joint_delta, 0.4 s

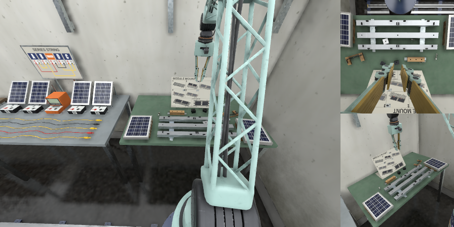R joints 46 31 87 0 62 3, 594 -580 1205, 0 0 -100, 75 66 0, 24. Torso joints 166. Base. Camera 46 156 1605, 59 -49 -64, -64 -77 0

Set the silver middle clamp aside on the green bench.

R515491574499415443531 B500500500
